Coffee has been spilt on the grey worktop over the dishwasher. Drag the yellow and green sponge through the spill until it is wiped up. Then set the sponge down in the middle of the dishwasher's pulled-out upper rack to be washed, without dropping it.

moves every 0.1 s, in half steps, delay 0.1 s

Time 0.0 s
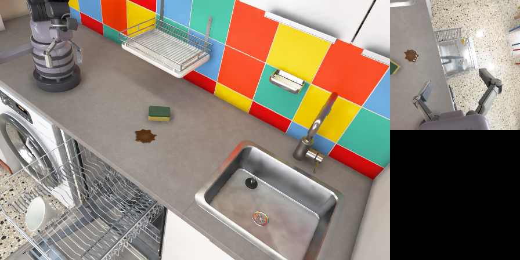C544 R418625431510592461446472421092

hold
R503504502504500498500
R510510507506498495500
R518520516513494490500
R526530525521492486500
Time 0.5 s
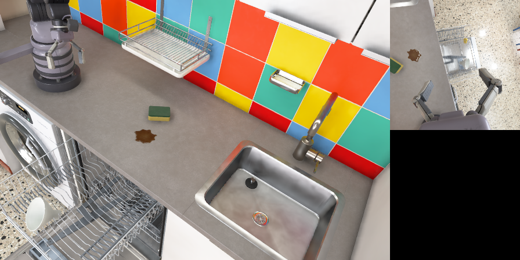C544 R420626433513593465446477419092

R532536531523488482500
R536542532524486481500
R537544533526486479500
R539546537524484478500
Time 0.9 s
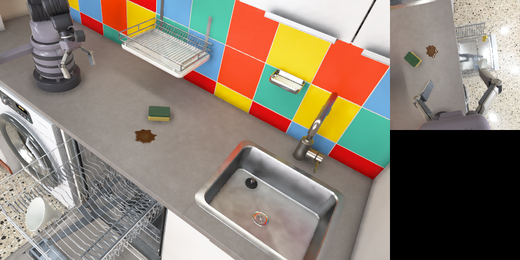C544 R427635439528595484452499412092

R539546537522482477500
R541548539522482477500
R541552541521482476500
R543554543516482475500
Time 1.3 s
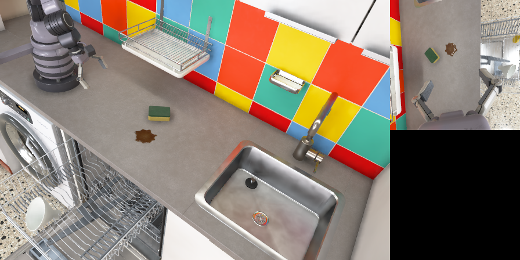C544 R436646448545589505466523409092

R545556547513484472500
R548560549512484471500
R548562549507484470500
R547564551502486471500
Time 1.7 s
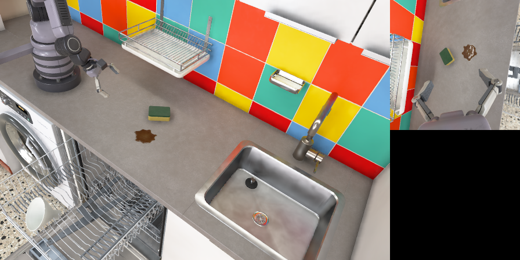C544 R446659459561577520483537409092

R545564549496488475500
R545564547492490477500
R545566547486492479500
R544568548479494482500
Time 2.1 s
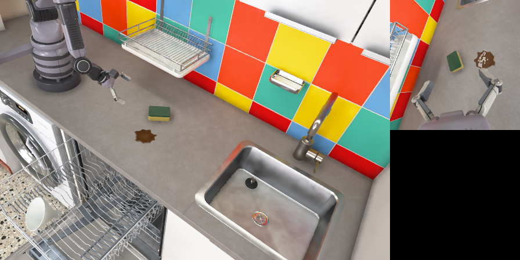C544 R456673470572565524499536407092

R542568544474494488500
R540568543469494492500
R534558538469496494500
R527548530471496498500
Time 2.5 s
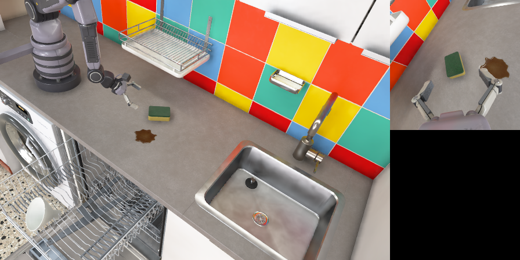C544 R465689480577563515506516401092

R520534520477496500500
R513522512484498501500
R507510508492500501500
R502504504497500500500
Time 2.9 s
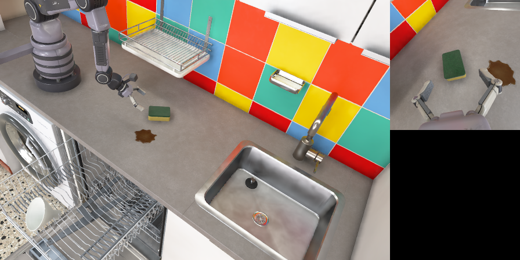C544 R469695484576564507508501400092

hold
hold
R500502500
R508514503
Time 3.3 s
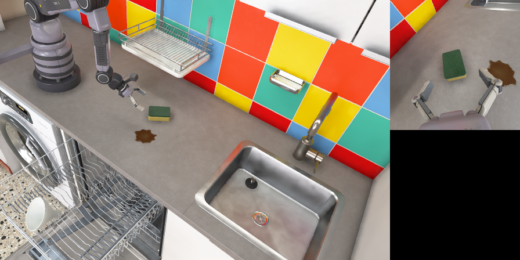C544 R469696485576564506508500400092

R517528508
R521542508
R524554508498502499500
R521554506
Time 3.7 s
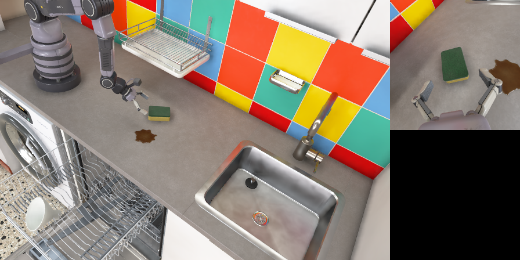C544 R473703486576564506508500400092

R515546504
R510532503
R504518501
R500508500
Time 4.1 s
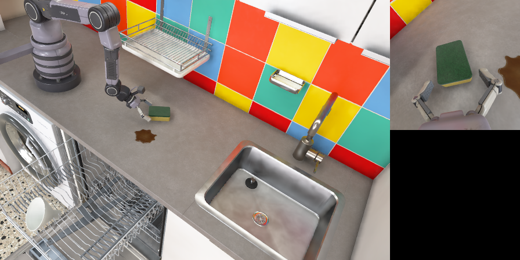C544 R476712487577564505507500400092

R500502500
hold
R500500500500500500460
R500500500500500500460
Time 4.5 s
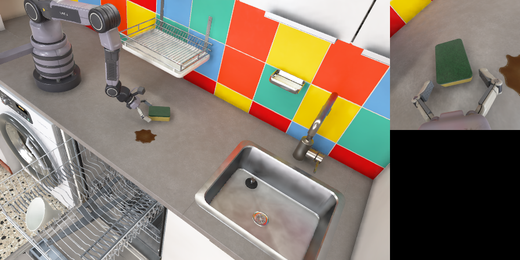C544 R476713487577564505507500400092

R500500500500500500460
R500498500500500500460
R500498500500500500463
R500500500
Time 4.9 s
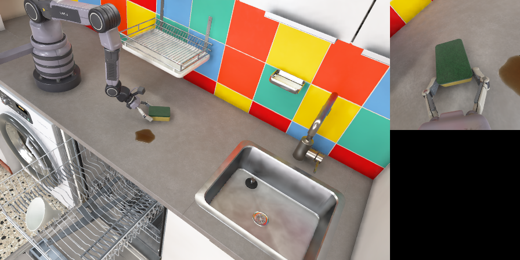C544 R476712487577564505507500400065

hold
hold
hold
hold
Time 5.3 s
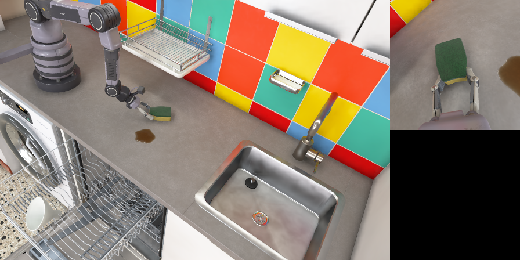C544 R476712487577564505507500400044

hold
hold
R497504490
R493504480500502500500
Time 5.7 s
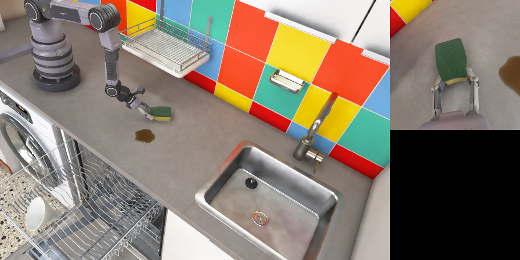C544 R476712487577564505507500400043

R488504463502506501500
R483504447502508501500
R479504439499510502500
R475504436499510502500
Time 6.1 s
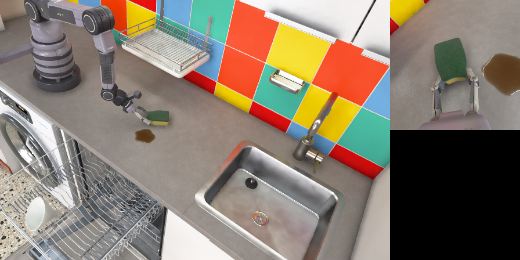C544 R473712478577563503503501400043

R474504435
R473504437499504502500
R470504437
R470504437
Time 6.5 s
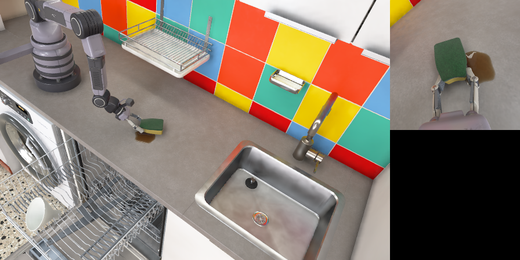C544 R468712465577564499499500400043

R469504439
R469504439
R471500438
R470492437
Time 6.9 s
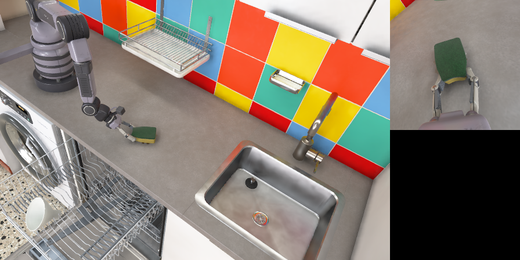C544 R462712452577564499499500400043

R469470439
R469452439500504500500
R469454442501512498500
R470468447502520497500
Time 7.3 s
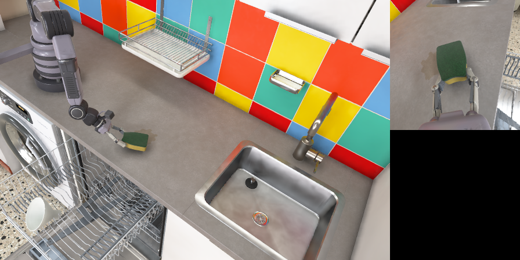C544 R455705438577564497496500400043

R476482459501518498500
R485490474501510498500
R494494488
R498498496498502499500
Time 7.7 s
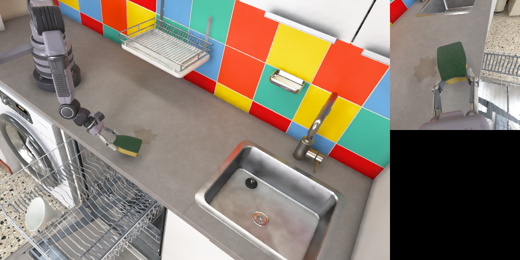C544 R450702430577563490486502401043

hold
hold
R491498488500506500500
R480496470501512498500
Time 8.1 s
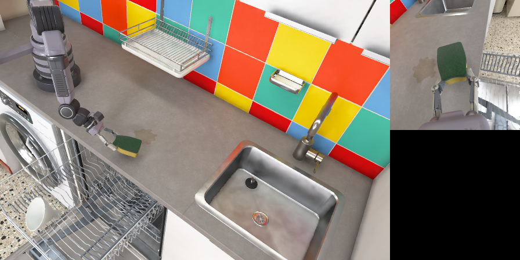C544 R450701430577562489485501401043

R463494447502518497500
R450496427501524496500
R443506419500524497500
R440522420500520497500
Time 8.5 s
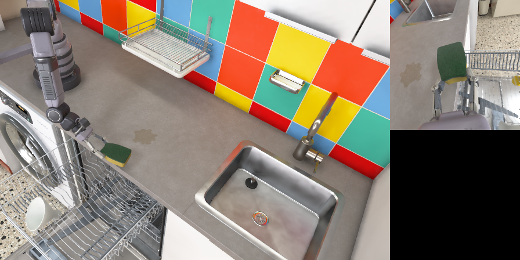C544 R441701416576561477470503405043

R445548431500512503500
R451570448503506510500
R463588472508504516500
R473598492510502520500
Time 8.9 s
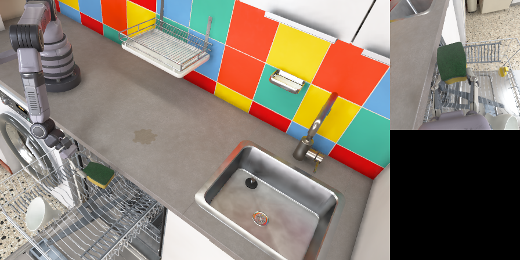C544 R430713403571565473462503408043

R479602504510500523500
R484602511511502526500
R488604516511508526500
R490604517510512523500
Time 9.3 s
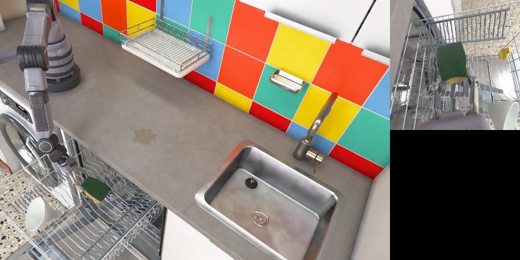C544 R425736404558579478460503408043

R491604518510516520500
R492602517510524517500
R495592514509530512500
R494582511508532506500
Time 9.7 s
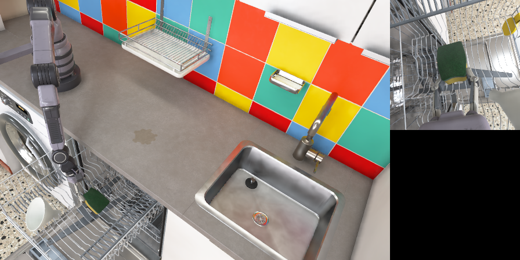C544 R423759408542588477446504416043

R495570506504532501500
R499560504502530497500
R499550502498518496500
R498544499494506495500
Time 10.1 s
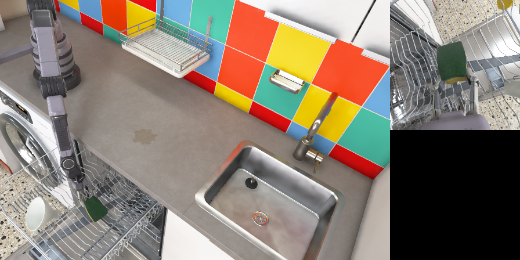C544 R422774410536589471429506430043

R501532498492502497500
R501518498
R500508500
hold
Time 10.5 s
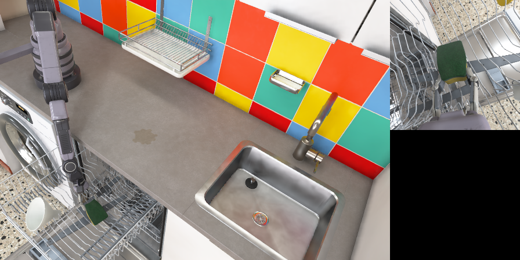C544 R422780410537587467428505431043

hold
hold
R502498494498500499500
R503496492498500499539
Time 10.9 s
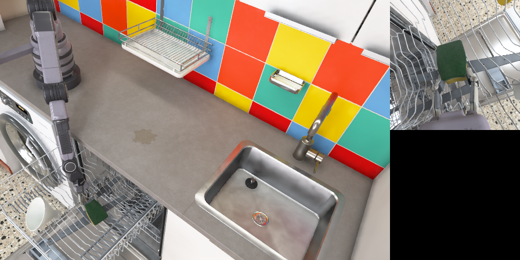C544 R422780410537587467428505431043

R501496496
R501498498498500499500
hold
R500500500
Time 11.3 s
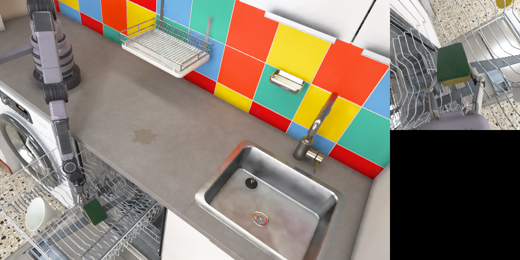C544 R423779409538586466428504431063

hold
hold
hold
R500500500500500500510
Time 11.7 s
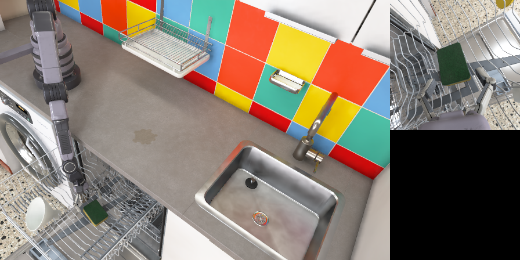C544 R423779409538586466428504431082

R501492498
R502480497
R502456494501498498500
R503434492
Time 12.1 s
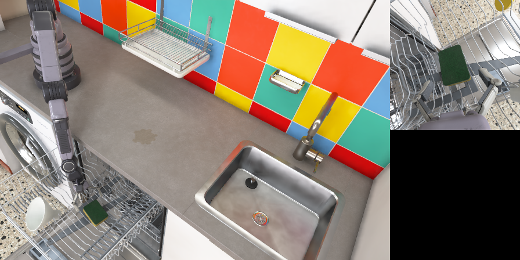C544 R423776409538586466428505431092

R502416491
R498408493
R492404497500500503500
R493404500
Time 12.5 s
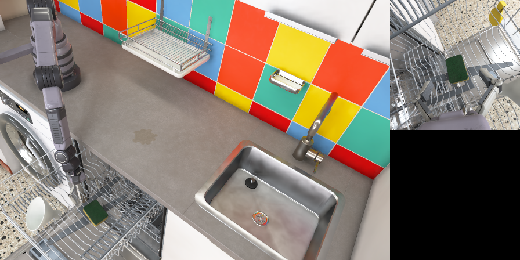C544 R423757407538586467428505431092

R493414502
R494430505500500500500
R495452504
R498472503
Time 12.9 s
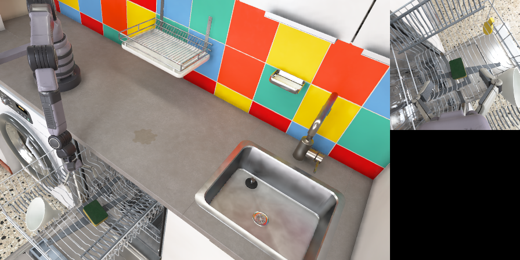C544 R421740407538586466428504431092

R499486502
hold
hold
hold
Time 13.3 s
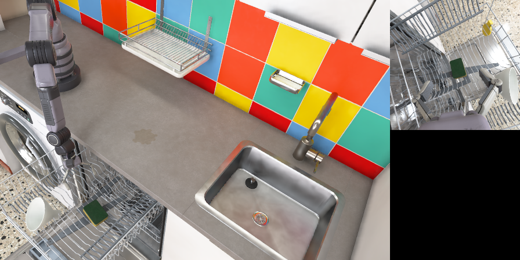C544 R421737407538586466428505431092

hold
hold
hold
hold
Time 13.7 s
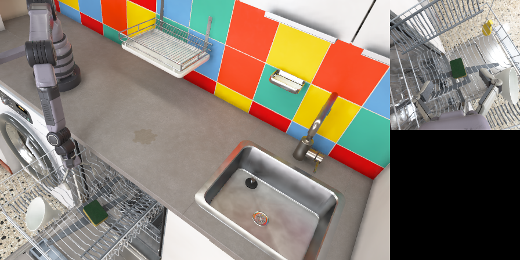C544 R421737407538586466428505431092

hold
hold
hold
hold
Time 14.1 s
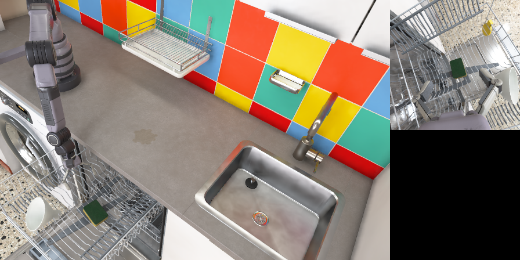C544 R421737407538586466428505431092

hold
hold
hold
hold
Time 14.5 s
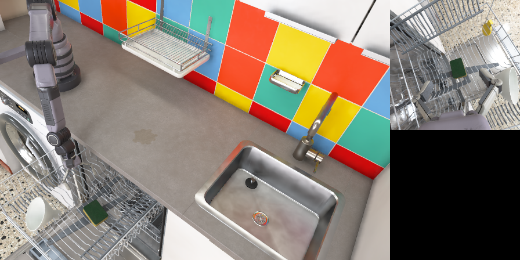C544 R421737407538586466428505431092

done
